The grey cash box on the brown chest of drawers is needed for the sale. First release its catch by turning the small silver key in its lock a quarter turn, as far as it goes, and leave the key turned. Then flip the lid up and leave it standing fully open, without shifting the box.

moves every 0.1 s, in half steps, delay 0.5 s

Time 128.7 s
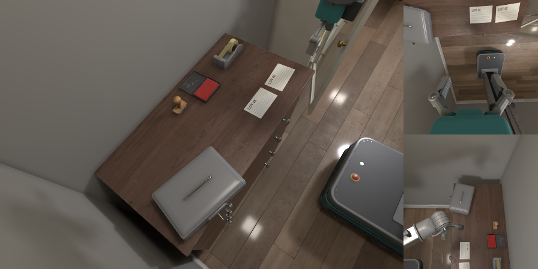C562 R552591348500600501562499579070e576542343

hold
R500502500
R500510500e500510500
R500520500e500520500
R500532500e500532500
R500540500e500540500
R500548500e500544500
R500556500e500544500
R500556500e500544500
R500558500e500544500
R500556500e500544500
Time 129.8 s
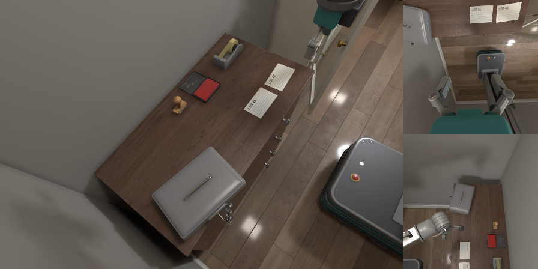C562 R552596348500600501562499579069e576548343

R500558500e500544500
R500558500e500544500
R501556498e500544500
R501556498e500544500
R500556500e500544500
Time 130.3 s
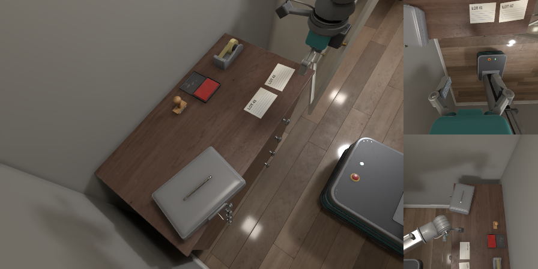C562 R551608348500600501562499579069e576561343

R500558500e500544500
R500556500e500544500
R500556500e500544500
R500556500e500544500
R500556500e500544500
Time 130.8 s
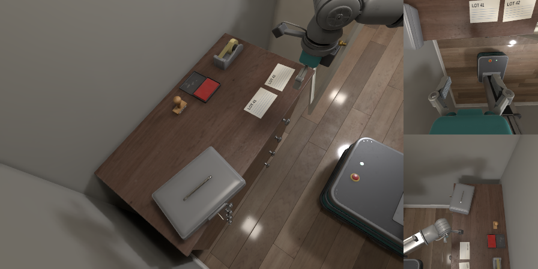C562 R552621348500600501562499579069e576573343

R500556500e500544500
R500556500e500544500
R500552500e500544500
R500546500e500544500
R500534500e500534500
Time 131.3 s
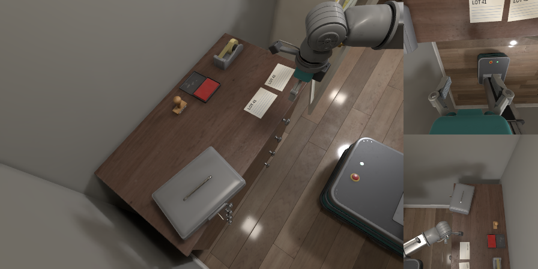C562 R552633348500600501562499579069e576586343

R500516500e500516500
hold
hold
hold
hold
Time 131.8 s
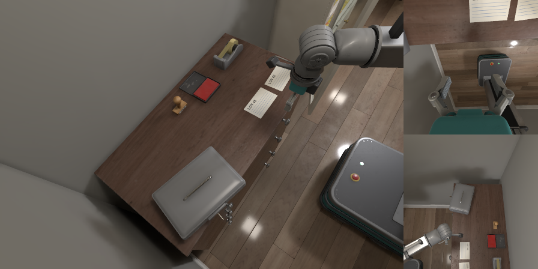C562 R551646348500600501562499579069e576597343

R495500496503494500478
R491500492506486499500
R480500486511472499500
R470498480517458498500
R456496468523444498500
R448494459528432497500
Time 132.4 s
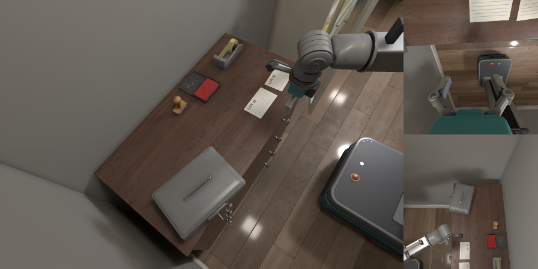C562 R551647347500600501561499580069e576598343

R444490451532426493500
R443486447535422490500
R441484440536422488500
R442480436536424485500
R443476431538424482500
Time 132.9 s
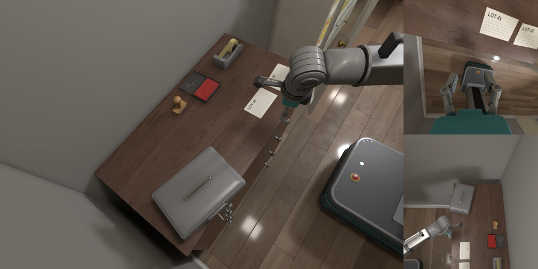C562 R542646340498598519521482596047e568598330

R444474427539424481500
R446472421541426479500
R447468414542428478500
R449466408546432476500
R452462405547434474500
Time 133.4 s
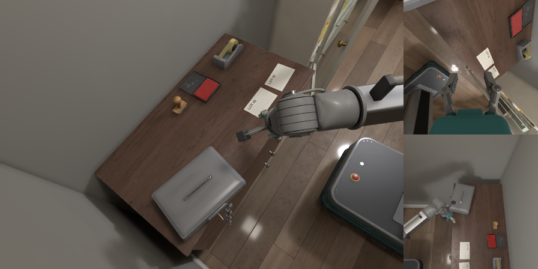C562 R526641324487588545452454575047e557598304

R454460399550434474500
R459460393551436473500
R465458392553442474500
R469458393552448475500
R477464405545458480500
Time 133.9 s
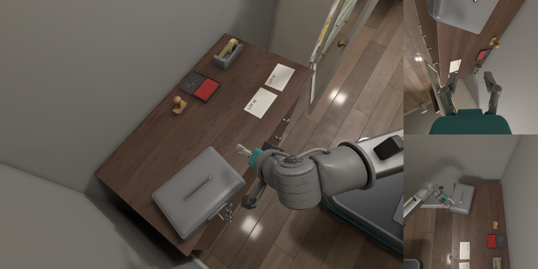C562 R511632300468570564412454507047e551598275

R483472423537468484500
R490480450526478488500
R494488469515486494500
R499494486507494498500
hold
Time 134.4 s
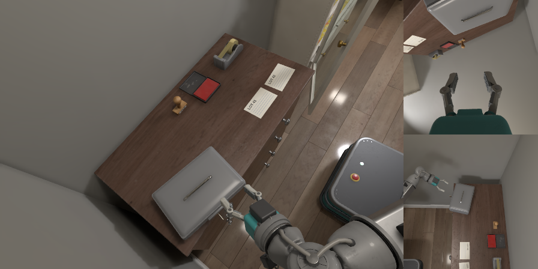C562 R502621272448548570416487447047e551598247

hold
hold
R500500500
R500502500
R500508500e500510500
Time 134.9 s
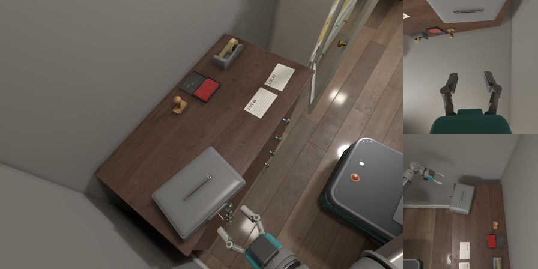C562 R501618264443542570422500437047e552598240

R500518500e500518500
R500528500e500528500
R500536500e500536500
R500544500e499540502
R500552500e499544502
R500558500e497544503
R500554500e499544502
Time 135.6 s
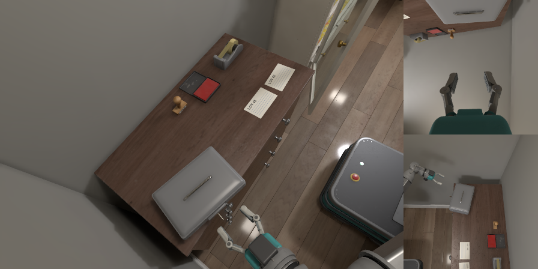C562 R501621264443542570422500437047e552601240

R500552500e499544502
R500550500e502544501
R500550500e502544501
R500550500e502544501
R500552500e502544501
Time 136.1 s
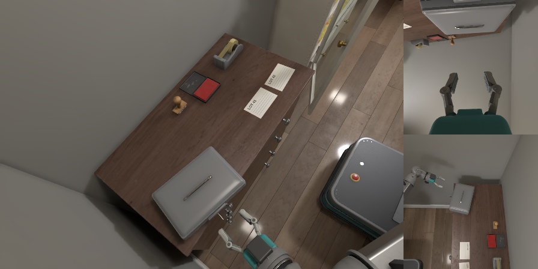C562 R501634264443544570422500437047e551614240

R500552500e502544501
R500552500e502544501
R500550500e502544501
R500550500e502544501
R500550500e502544501
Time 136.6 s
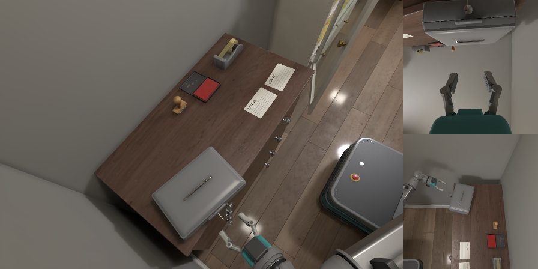C562 R501646264443544570422500437047e551626240

R500550500e502544501
R500552500e502544501
R500552500e502544501
R502550501e502544501
R502550501e502544501
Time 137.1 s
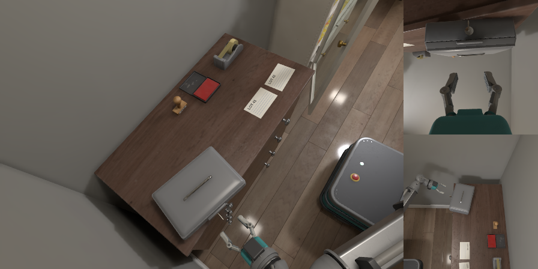C562 R501659264443544570422500437047e551639240

R500550500e500544500
R498548499e500544500
R501542498e501544498
R501532498e504538498
R500522500e503524500
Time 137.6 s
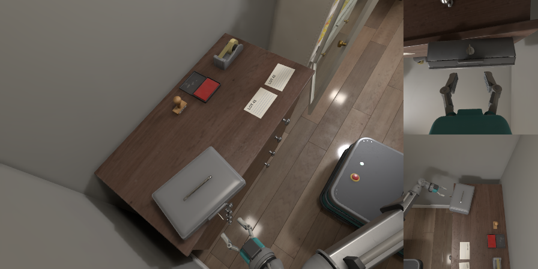C562 R501671264443544570422500437047e551651240

hold
hold
R499500504500500500466
R486506517497500497500
R474510531495500496500
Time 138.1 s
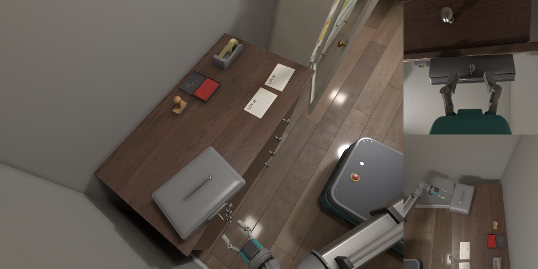C562 R501681264443542570422500437047e552661240

R472506534495500496500
R476502529
R482500522
R491500511
hold
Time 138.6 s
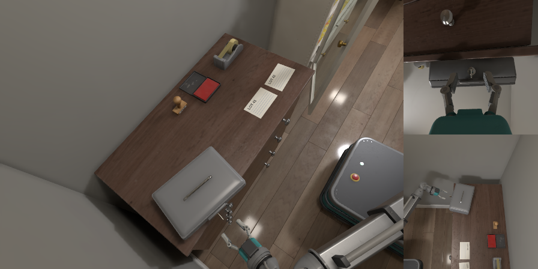C562 R500683265443543570422500437044e550662241

hold
R499500502500500500486
hold
hold
hold
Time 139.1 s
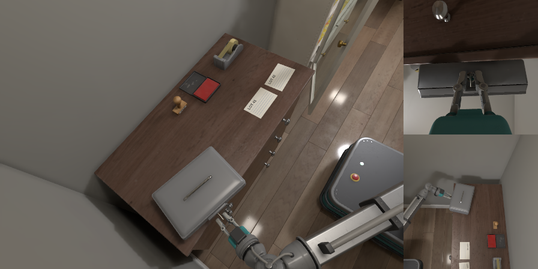C562 R494684272444545569422500437013e545662247

hold
hold
hold
hold
R500498500491508514500
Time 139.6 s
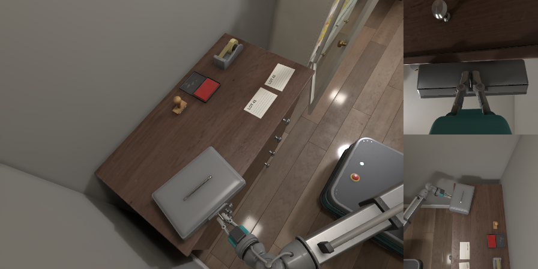C562 R494684272444545569422500437002e545662248

R500498500475522534500
R502498501461534550500
R503500503450542560500
R503500503445548566500
R505500504444550568500
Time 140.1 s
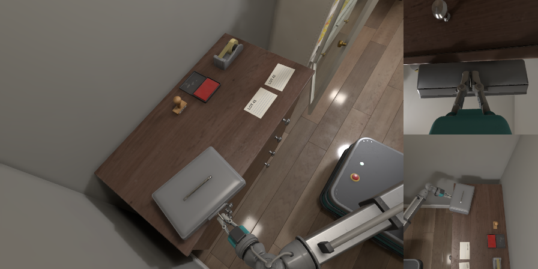C562 R494684272444545569421496439002e545662248

R505502504444550568500
R506502505441550568500
R506504505443548565500
R505506507450542554500
R505510507461532540500
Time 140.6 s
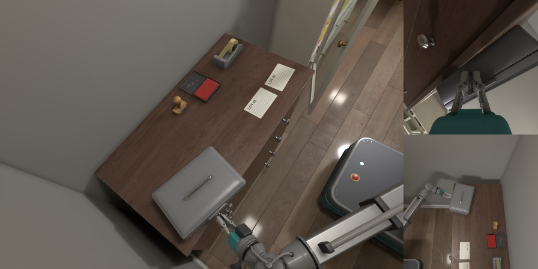C562 R493683271442544568427434482007e545662247

R505510507475520521500
R503512505488510505510
R503512505493504499505
hold
hold
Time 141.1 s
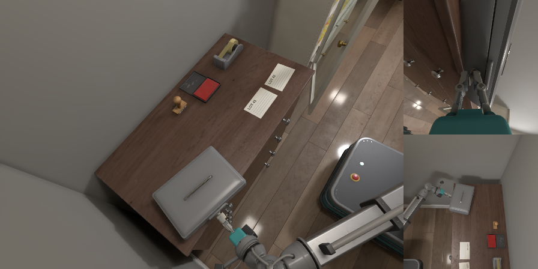C562 R493682271442542570476410535008e545662247

R499506504
R491506498501498493500
R485506490506494487500
R474506484506494487500
R472504484505494491485
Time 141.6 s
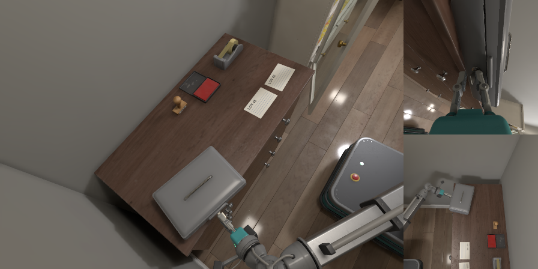C562 R494683271443543570481410540015e545662247

R476504491
R484504500
hold
hold
hold
hold
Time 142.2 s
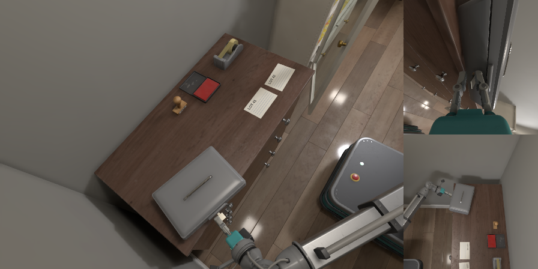C562 R490683269444543570473410534011e541662244

R496490505503500503500
R492484509508500506500
R495482509509502508500
R496482505509502508500
R499478502509500508500
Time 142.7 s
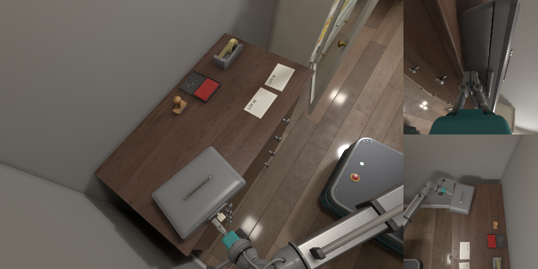C562 R489684269443544570472410534000e540662245

R499474502514500509500
R498466506517500511500
R494460510518500515500
R487456515520500517500
R482452522522500518500
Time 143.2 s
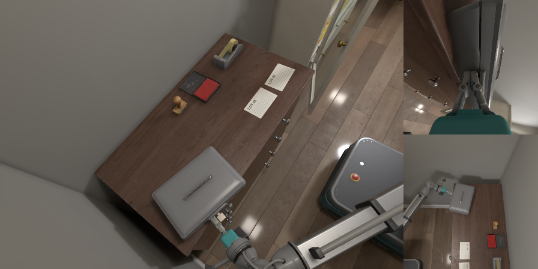C562 R487680271442536573478407528000e539662245

R477452530522500518500
R473450535522500518500
R470448540523500519500
R464448543523500519500
R462450549522500518500
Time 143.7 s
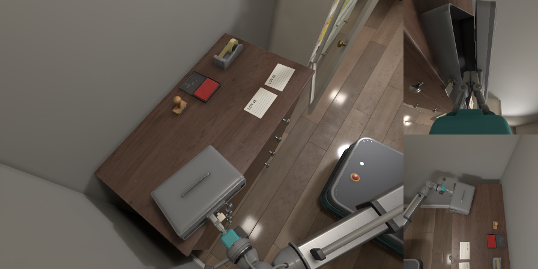C562 R486670273438516577490401513000e539662245

R461454550521500515500
R461458550520500514500
R458462554517500514500
R457468555514500512500
R458476554511500509500
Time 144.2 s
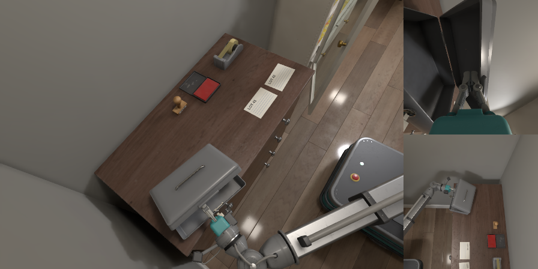C562 R477657284438489578507401492000e530662255

R460482548508500506500
R463490545505500504500
R470496540
R476498532
R486498517
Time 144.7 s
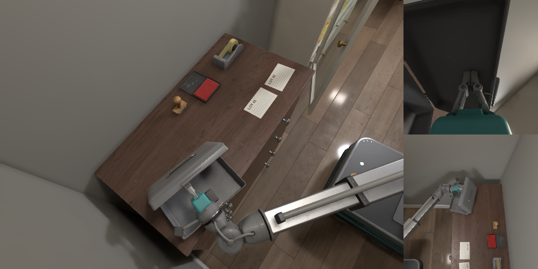C562 R467648296440471575518404477000e521662266

R495500506
hold
hold
hold
hold
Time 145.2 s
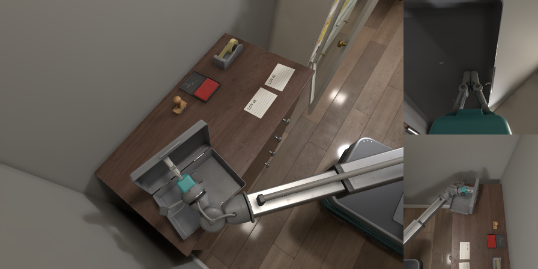C562 R458645308441466573521406473000e511662277

hold
R512502486498500499500
R527504468497500497500
R546504445497500497500
R557504428497500497540
R564502420498500499540
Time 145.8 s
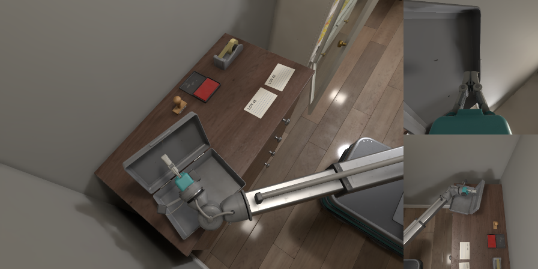C562 R458646308441466573521406474000e511662277

R564502420498500499540
R563502422498500499540
R563502422498500499540
R564504420498500499540
R563504422497500497540
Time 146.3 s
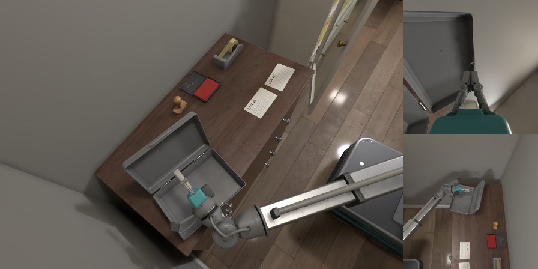C562 R470647293441469574520405475005e523662263

R556502430
R547500443
R528500466
hold
hold
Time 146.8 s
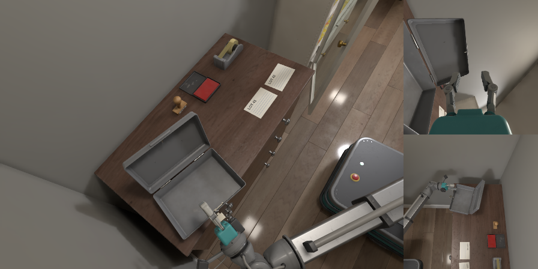C562 R487648272440471574518404477047e540662245

hold
hold
hold
hold
hold
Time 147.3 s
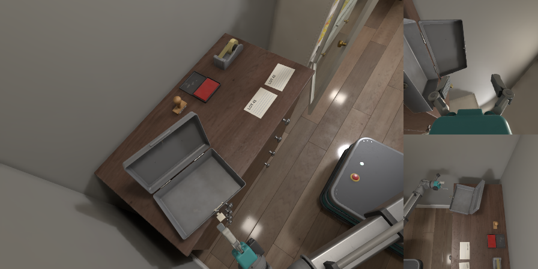C562 R494648264440471575518404478070e546662238

hold
hold
hold
hold
hold
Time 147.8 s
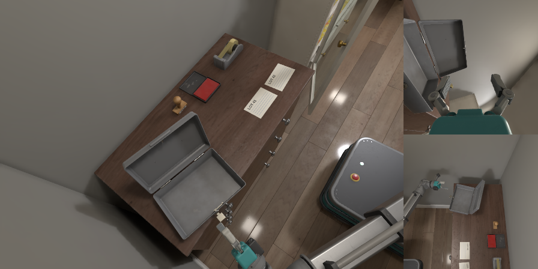C562 R493648264440471575518404477070e546662238

hold
hold
hold
hold
hold
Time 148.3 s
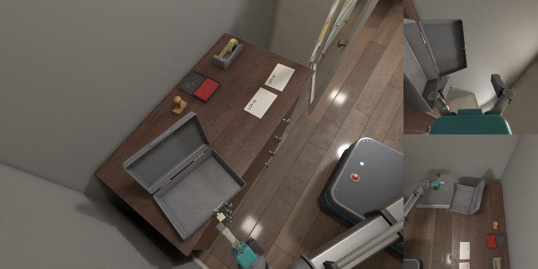C562 R493648264440471575518404477070e546662238

done
